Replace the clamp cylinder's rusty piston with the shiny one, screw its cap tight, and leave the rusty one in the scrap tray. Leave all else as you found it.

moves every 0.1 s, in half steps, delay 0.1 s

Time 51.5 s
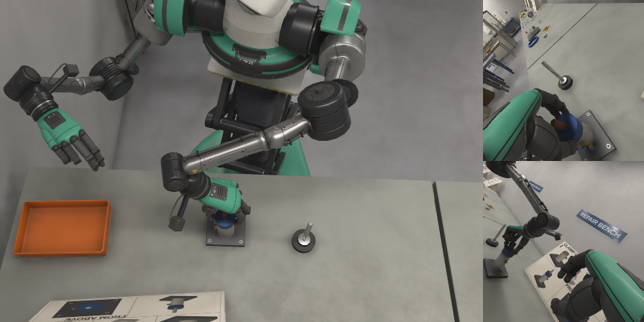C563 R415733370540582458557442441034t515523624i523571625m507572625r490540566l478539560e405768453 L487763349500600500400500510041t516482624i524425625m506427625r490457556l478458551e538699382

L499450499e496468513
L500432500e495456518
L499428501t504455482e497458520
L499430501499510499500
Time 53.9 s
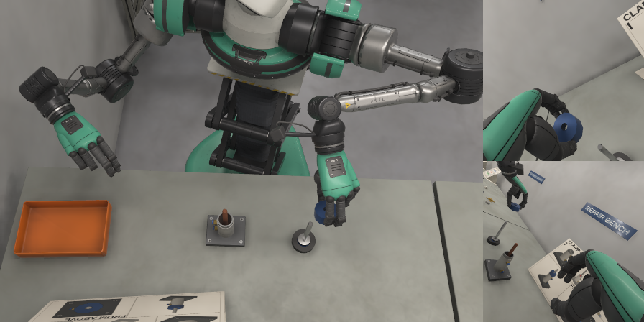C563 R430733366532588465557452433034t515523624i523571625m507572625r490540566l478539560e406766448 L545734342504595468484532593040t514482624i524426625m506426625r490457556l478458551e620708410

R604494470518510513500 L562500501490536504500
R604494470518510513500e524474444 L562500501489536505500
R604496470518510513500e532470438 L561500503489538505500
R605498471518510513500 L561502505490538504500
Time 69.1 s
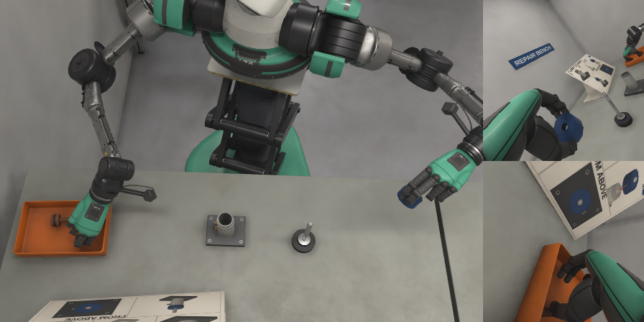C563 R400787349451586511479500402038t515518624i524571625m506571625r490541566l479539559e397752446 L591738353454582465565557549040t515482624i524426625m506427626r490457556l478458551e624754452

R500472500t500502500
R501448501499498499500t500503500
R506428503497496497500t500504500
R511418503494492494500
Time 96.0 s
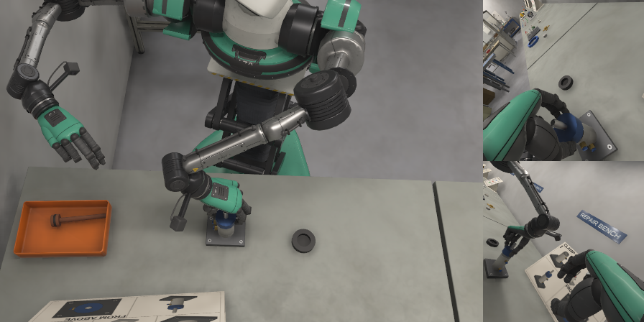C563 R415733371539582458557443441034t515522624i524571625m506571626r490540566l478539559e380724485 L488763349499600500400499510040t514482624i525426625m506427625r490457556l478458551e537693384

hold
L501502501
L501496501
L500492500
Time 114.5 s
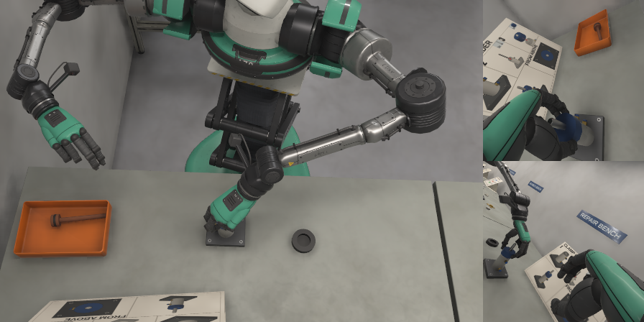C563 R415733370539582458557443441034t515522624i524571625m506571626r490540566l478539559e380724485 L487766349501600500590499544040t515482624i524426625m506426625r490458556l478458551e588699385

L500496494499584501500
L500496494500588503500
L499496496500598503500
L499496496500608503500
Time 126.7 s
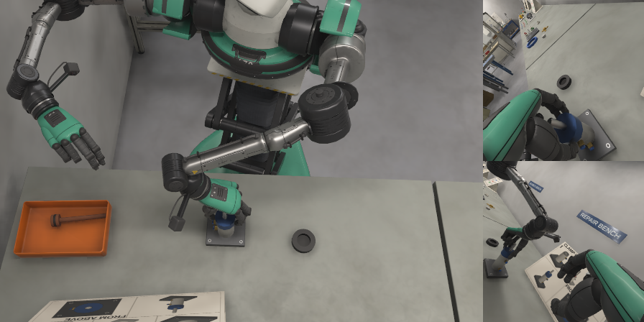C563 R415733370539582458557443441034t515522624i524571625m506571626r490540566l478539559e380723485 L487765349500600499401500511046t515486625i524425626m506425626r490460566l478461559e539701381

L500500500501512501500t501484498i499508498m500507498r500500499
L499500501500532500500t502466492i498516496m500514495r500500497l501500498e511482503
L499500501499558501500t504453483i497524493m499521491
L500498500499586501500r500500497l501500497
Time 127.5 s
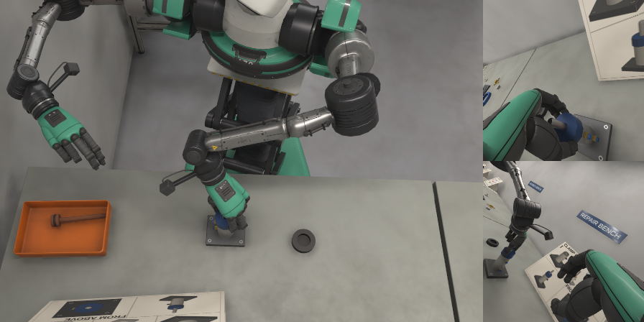C563 R415733370539582458557443441034t515522624i524571625m506571626r490540566l478539559e380723485 L488766349500600500448500585040t516483625i524427626m506428625r490460561l479460555e558692381

L497498500499614501500t504454482r500499497l500499498
L499498501499614501500e602516511
L499498501500610503500r500499498l500499498
L499496501500604503500e580526514
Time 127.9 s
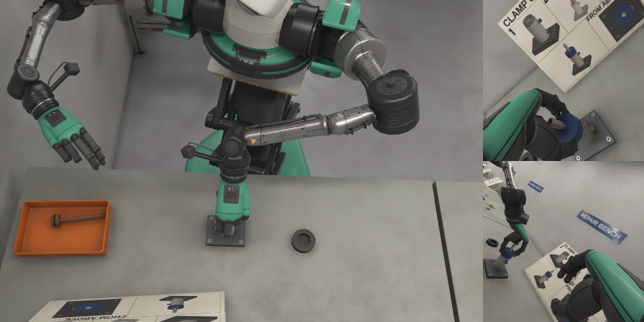C563 R416733370539582458557443441034t515522624i524571625m506571626r490540566l478539559e380723485 L487766348501600500527500596040t515483625i524427626m506427625r490459558l479459553e579695383

L499496501499598504500r500499498l500499498
L499496501499590504500
L499496501500584503500
L499496499500582503500t504455482r499499499
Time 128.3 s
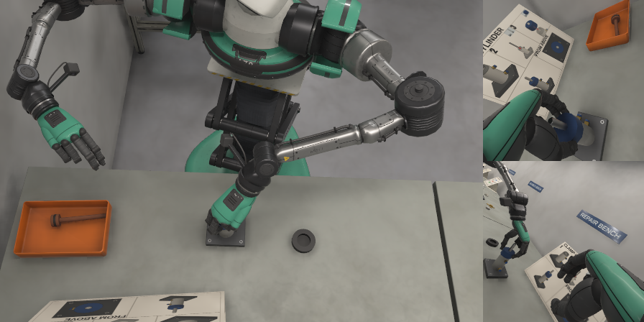C563 R415733370539582458557443441034t515522624i524571625m506571626r490540566l478539559e380723485 L487766348501600500582500557040t515482624i524426626m506427625r490458556l478458551e588701384

L500496500500584503500
L500496500499586501500
L500498500499594501500
L500498500499606501500
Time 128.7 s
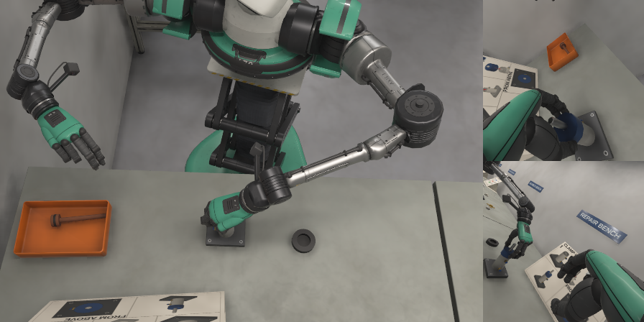C563 R415733370539582458557443441034t515522624i524571625m506571626r490540566l478539559e380723485 L487766349501600500600499499040t516482624i524426626m507427625r490458556l478458551e585712381

L501498499500612503500e420532472
L500498500501614501500
L500500500500614500500
L503500500500614500500e379506489
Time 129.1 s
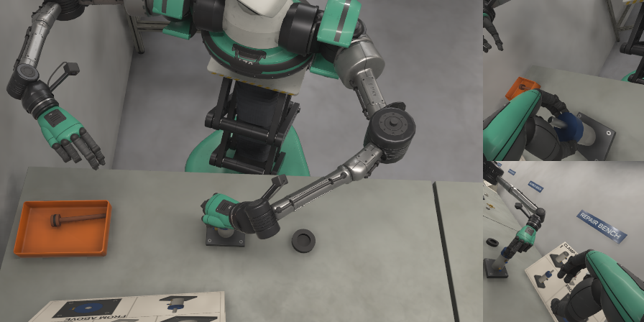C563 R415733370539582458557443441034t515522624i524571625m506571626r490540566l478539559e380723485 L486766349500600500569500428040t516482624i524426626m507427626r490458556l478458551e566718376

L503500500500594500500
L503500500500564497500
L503500500500534497500
L503500500500514497500
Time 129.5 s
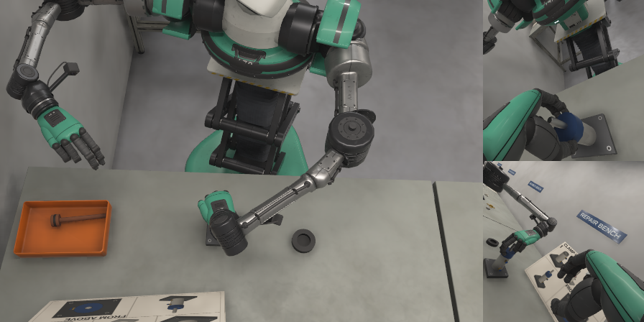C563 R415733370539582458557443441034t515522624i524571625m506571626r490540566l478539559e380723485 L486766349499600500518500402040t516482624i524426626m507427626r490458556l478458551e551718375

Lt502460485i498525492m499522491r500499500
Lt503456483i497527491m499523490
Lt502460487i497525493m499521492
L503500497t501480496i498511498m499510497
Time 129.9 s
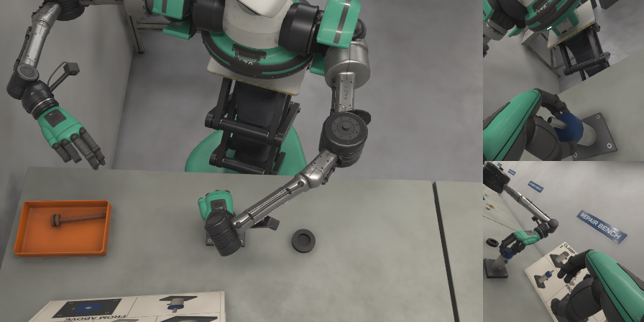C563 R415733370539582458557443441034t515522624i524571625m506571626r490540566l478539559e380723485 L486766349500600500515500401040t515482624i524426626m507427626r490457556l478458551e551718376

L503500497500498500500t501500500i500499500m500500501r500501500
L503500497500496500500t501501500i500499500m500499500
L501500499499494499500t501501500i500498500m500499500
L501500499500478497500t501502500i499499500m500499499
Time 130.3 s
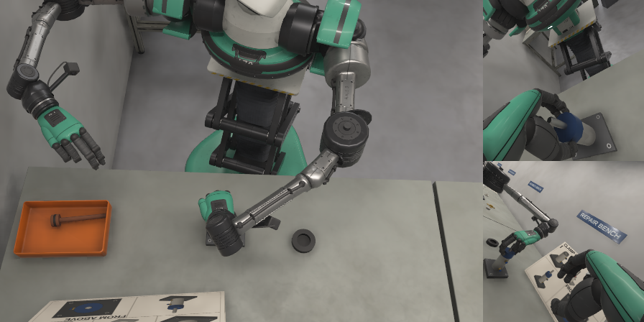C563 R415733370539582458557443441034t515522624i524571625m506571626r490540566l478539559e380723485 L486766349499600500517500401045t515484624i525423626m506424626r490458556l478458551e552718375

L501500499501454499500t501504500i499497500m500497500e544496497
L501500499500428500500t500508499i499492499m500492499r500501504l500501504
L501498499500410500500t500505500i499492499m500492499l500501503
L501496499500400500500t500502500i500496499m500496499r500501507l501502506e607490513
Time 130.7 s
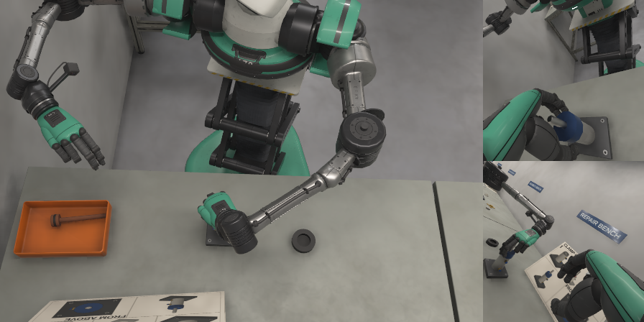C563 R415733370539582458557443441034t515522624i524571625m506571626r490540566l478539559e380723485 L487766348500600499559499420059t515490624i524416625m506417625r490459559l478459554e565718375

L503496500503396500500t500499500i500501500m500501500r500501505l500501503
L501496501501396501500t500498500i500503500r500501504l500500503e594476526
L501498501501396501500r500500502l500500502
L500498503501402501500r500500502e560458528
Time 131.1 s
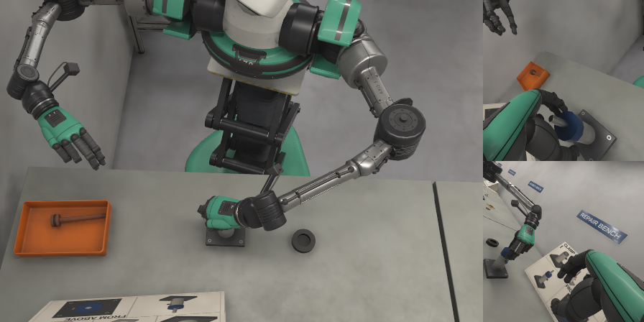C563 R415733370539582458557443441034t515522624i524571625m506571626r490540566l478539559e380723485 L487766348501600500598499481056t515489624i523418625m506418625r490460564l478460558e584713380

L499498504501408501500e538442525
L499498504500414500500l501500501
L500498503500418500500
L500500503500420500500
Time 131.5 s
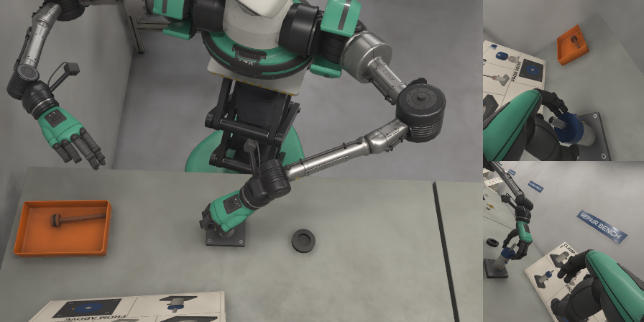C563 R415733370539582458557443441034t515522624i524571625m506571626r490540566l478539559e380724485 L487766348500600500590500544056t515489624i523418625m506418625r490460566l479460559e589701384

L500500503501414499500e480482497
L501500501501404499500
L500500500500398497500
L500500500500396497500e421474484
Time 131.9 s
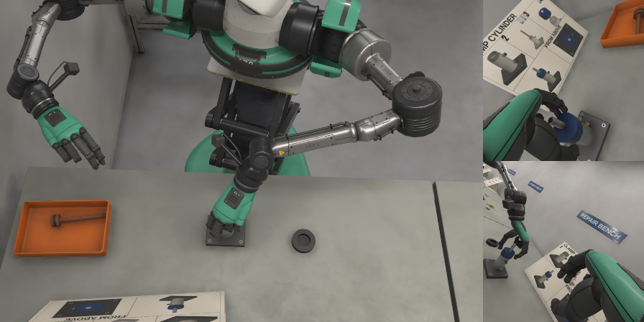C563 R416733370539582458557443441034t515522624i524571625m506571626r490540566l478539559e380723485 L488766349499600501544500590056t515489624i523418625m506418625r490460566l479460559e582697383

L499500501501396496500
L500500500501394496500
L501500501501394496500e400492491
L500500503501396496500e398492498
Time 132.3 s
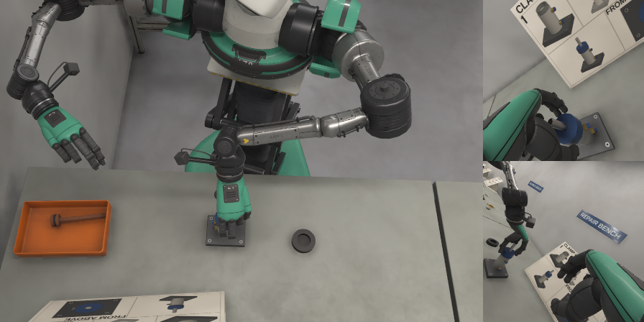C563 R415733370539582458557443441034t515522624i524571625m506571626r490540566l478539559e380724485 L487766348498600500470499595056t515489624i523418625m506418625r490460566l479460559e563694380

L500500503501396496500e402498502
L500500503501396496500
L500500503501414496500
L499500504503440497500
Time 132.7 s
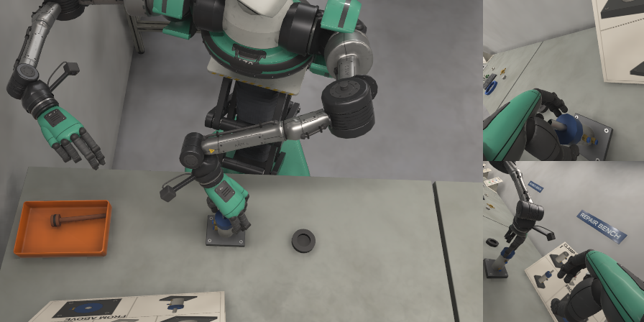C563 R415733370539582458557443441034t515522624i524571625m506571626r490540566l478539559e380723485 L487766349499600499415500553056t515489624i523418625m506418625r490460566l479460559e547696380

L500500503501468499500
L501500501501488499500
hold
hold
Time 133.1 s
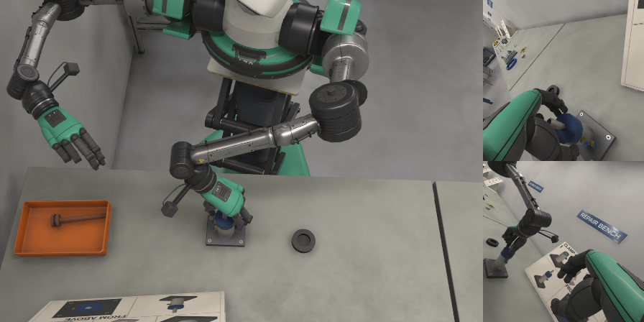C563 R415733370539582458557443441034t515522624i524571625m506571626r490540566l478539559e380723485 L487766349500600500409500541056t515489624i523418625m506418625r490460566l479460559e544698380

L500500500500502500500t500499500i500501500m500501500
Lt500495500i500505500m500505500
L501498501500504500500m500505500
Lt500495500i500505500m500505500
Lt500501500i500505500m500505500
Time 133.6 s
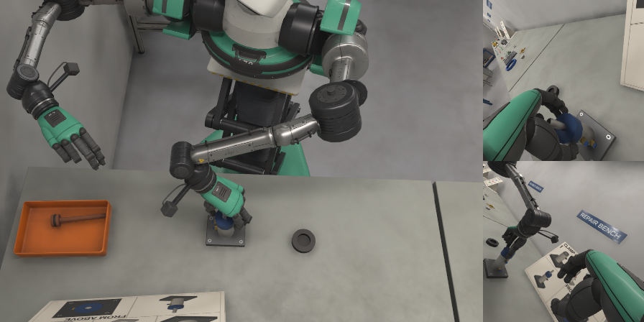C563 R415733370539582458557443441034t515522624i524571625m506571626r490540566l478539559e380723485 L487766349500600500409500542048t516485624i523422625m506422625r490460566l479460559e544698380

L500500500500506500500m500505500
L500500500500524500500i500499500m500505500
L500500500499546501500t500491500i500503500m500504499e527480502
L500500500500572503500t501473495i499512498m500511496r500500498l500500498
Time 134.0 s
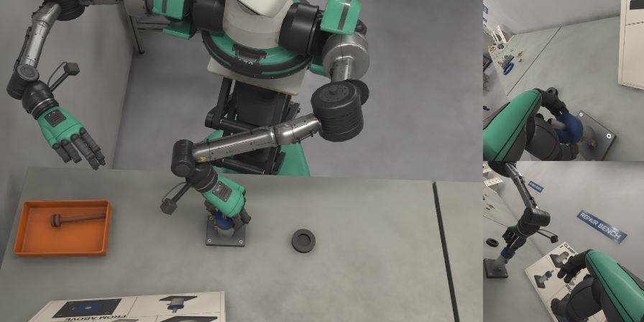C563 R415733370539582458557443441034t515522624i524571625m506571626r490540566l478539559e380723485 L488766349500600500415500553046t515486624i523424625m506426626r490460566l479460559e547696380

L499498499500592503500t503458486i498521495m499519492r500500497
L499498499499600501500t504455483i498523494m499522491l501500497e581482503
L499498499499602501500t505455483i498525493m499524491r500500497
L500498500500602503500r500500497l501499498e593500508
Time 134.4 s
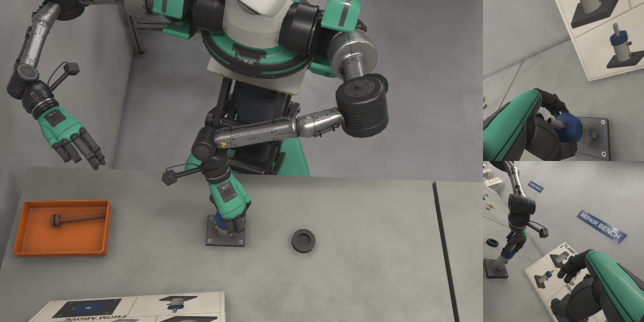C563 R415733370539582458557443441034t515522624i524571625m506571626r490540566l478539559e380723485 L487766349500600500465500594041t515482624i524425625m505427625r490460563l479460556e563693381

L499498499500602503500t505456482i497525493l500500498
L500498500499602501500t504455482r500500497l500500498e587516513
L500496500499602501500
L499496499500598503500r500499497l500499498
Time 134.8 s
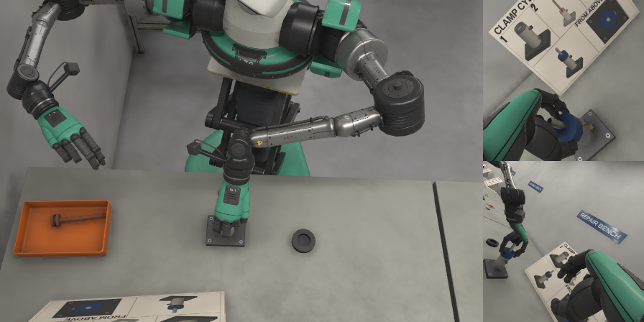C563 R416733370539582458557443441034t515522624i524571625m506571626r490540566l478539559e380723485 L487766349501600500537500593040t516482624i524426625m504428625r490460560l479460554e581696383

L499496499499592504500e549524511
L499496499499586504500
L499496499500582503500r500499498l500499498
L499496499500582503500e513560490
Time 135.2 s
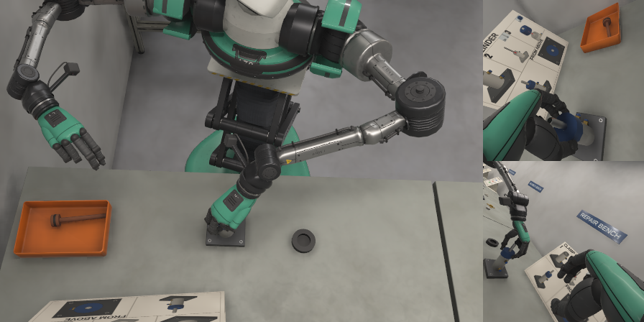C563 R415733370539582458557443441034t515522624i524571625m506571626r490540566l478539559e380723485 L487766348501600500586499551040t516482625i524426625m504428625r490459558l479459552e588702384

L500496497500588503500e500582483
L500496497500588503500t503455482m502523491r499498499
L499496499500572503500
L500496500500550503500
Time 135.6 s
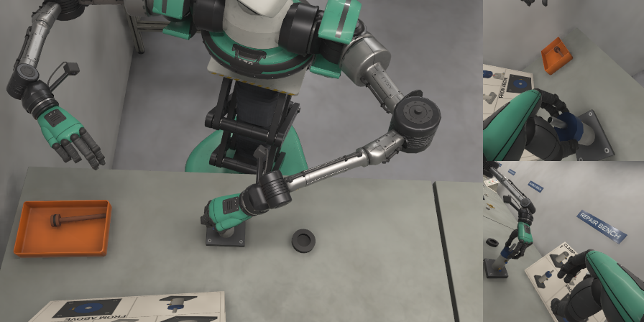C563 R415733370539582458557443441034t515522624i524571625m506571626r490540566l478539559e380723485 L487766349500600499600500492040t517481624i525425626m505428626r490458556l478458551e585715380

L500496500501526501500
Lt501456482i496526492
hold
hold
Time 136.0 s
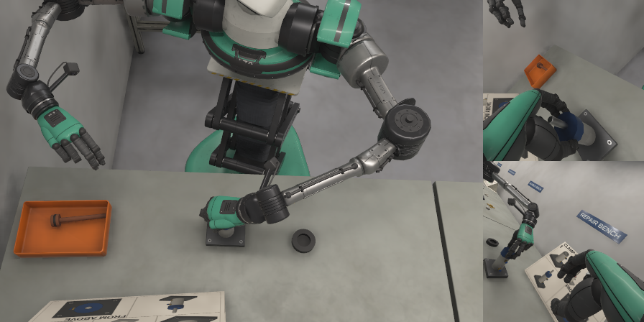C563 R415733370539582458557443441034t515522624i524571625m506571626r490540566l478539559e380723485 L487766349500600499597500476040t517481624i525425626m506427626r490457556l478458551e584717380

L500496500500516500500
L500498500500532500500
L500498500503538500500
L500498500503538500500
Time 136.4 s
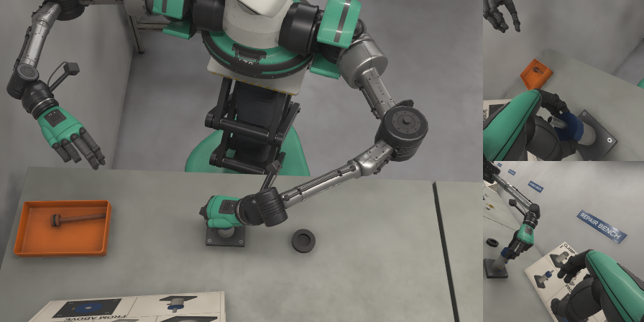C563 R415733370539582458557443441034t515522624i524571625m506571626r490540566l478539559e380723485 L487766349500600499593500462040t517481624i526425626m506427626r490457556l478458551e580718378

L500498500501540499500
L501498501500540500500e463500491
L501498501501540501500
L501498501501540499500t498456482
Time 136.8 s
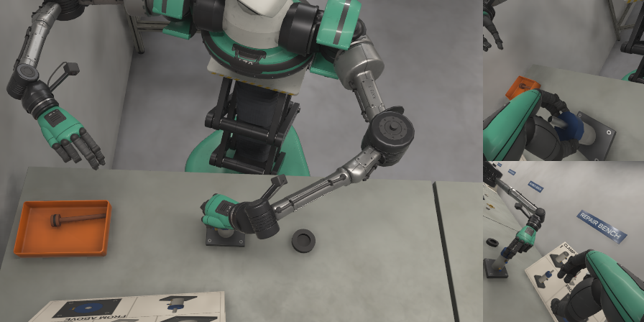C563 R415733370539582458557443441034t515522624i524571625m506571626r490540566l478539559e380723485 L486766348499600499579500439040t519481624i525425626m505427626r490457556l478458551e573719376

L501498501501542499500
L503498503501542499500
L503498503501542499500t496457482
L504498501501542499500
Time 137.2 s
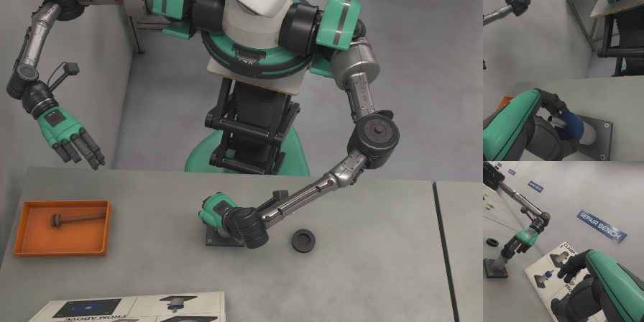C563 R415733370539582458557443441034t515522624i524571625m506571626r490540566l478539559e380723485 L486766349499600499559500419040t521481624i524424626m505428626r490457556l478458551e564720375

L504498501501542499500t493457482e455494499
L506498503501540499500t489457482i497528491
L507498504501528499500
Lt484457482
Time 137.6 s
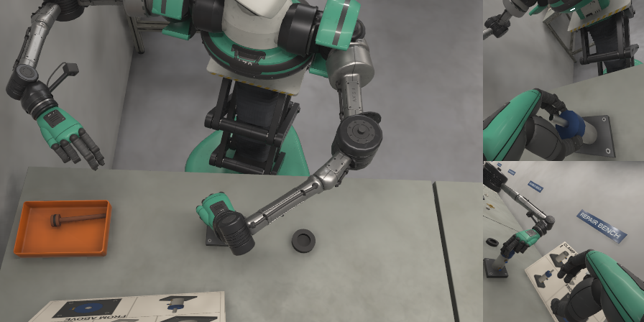C563 R415733370539582458556443441034t515522624i524571625m506571626r490540566l478539559e380724485 L485766348499600500538500407038t528480624i522424625m503430625r490457556l478458551e557720375

hold
L510498504500508497500
L510498504500510497500
L508498503501524499500
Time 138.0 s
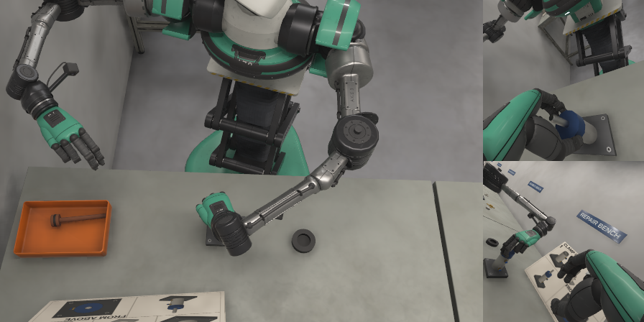C563 R415733370539582458556443441034t515522624i524571625m506571626r490540566l478539559e380724485 L485766348499600499536500407038t528480624i521424625m503430625r490457556l478458551e557720375

L507498502501534499500
L504500501500528500500
hold
L507500502t491457483i500528492m501521491
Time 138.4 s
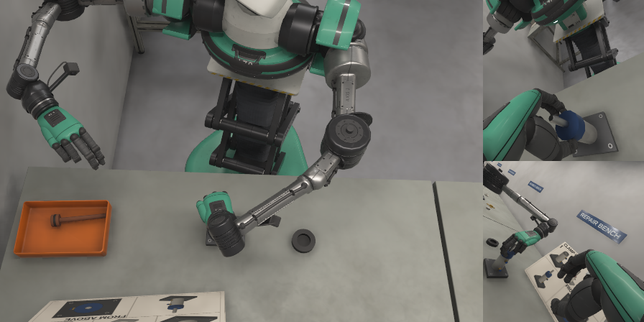C563 R415733370539582458556443441034t515522624i524571625m506571626r490540566l478539559e380724485 L485766349499600500522500402039t517480624i521424625m505429626r490457556l478458551e552720375

hold
L507500502500504497500t497467490i500522495m501517493
L514498497500496497500t512499501i499505499m500503499
L516496493500488497500t515521507i499495501m499493502
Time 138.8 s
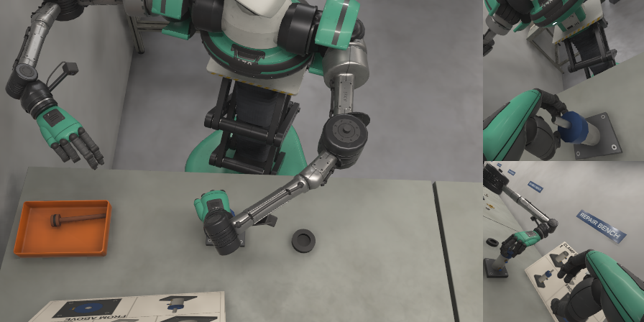C563 R414733371539582458556442441034t515522624i524571625m506571626r490540566l478539559e380724485 L484766350499600500522500402013t497460617i524429625m506436624r490457556l478458551e552720375

L519498493500482497500t514521506i499494500m499492502
L519498493500478497500t514519505i499494500m499493501
L511486500501480499500t511507502i498497500m499497500
L504472501501480499500t509509501i499495500m500495500r500501501l500501501e524484502
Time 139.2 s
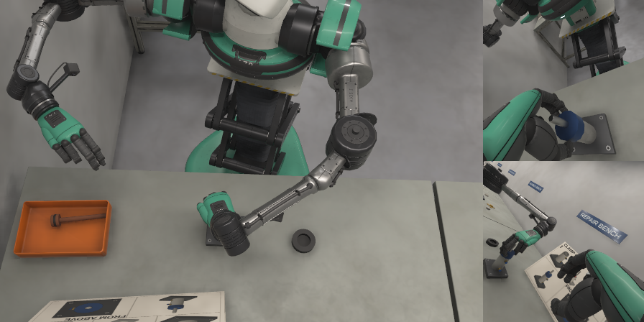C563 R416733370539582458557443441034t515522624i524571625m506571626r490540566l478539559e380724484 L487765348499600500535500406045t511482623i522420625m504424626r490457556l478458551e557720375

L501454501501474499500t505511501i500489500m501490499r500501502e527476502
L501444501501468499500t502513500i501485499m502484498r500502506l500501504e530474502
L500438503500466500500t499508500i502491500m502489499r500501504l501501503e534474504
L501436501500464503500i502498500m501496500r500503505l501501506e537474504
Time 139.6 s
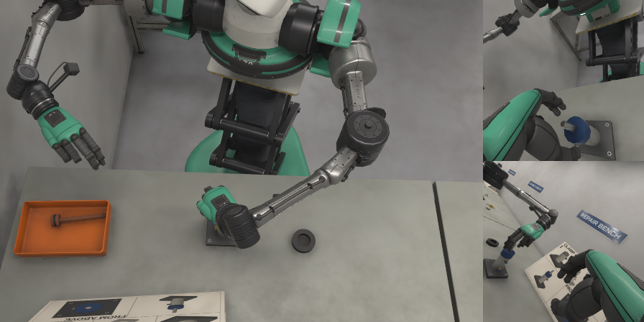C563 R415733370539582458557443441034t515522624i524571625m506571626r490540566l478539559e380723485 L486754349500600499554499416072t516495624i522406625m506410625r490459560l478460554e562714375

L501436501496466507500i501503500r500502504e545476507
L504434501493466510500i500504500l500501504e555474511
L513440504490468510500i500503500l500500502
L523448506488468511500r500499501
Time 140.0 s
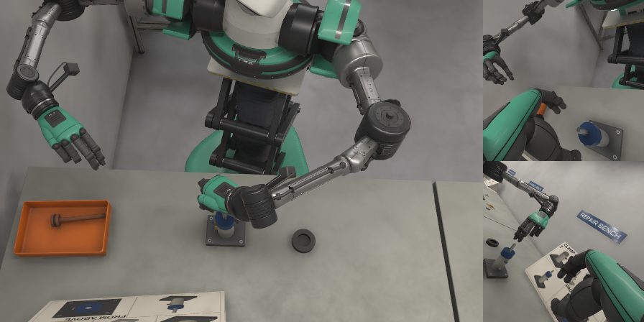C563 R415733370539582458557443441034t515522624i524571625m506571626r490540566l478539559e380724484 L487741349495600494573499431071t515496624i523410625m506410625r490461564l478461559e573709377

L535458511490468513500r500499501
L549466514490468513500r500499501
L558474514490468513500r500499501
L561476514490468513500
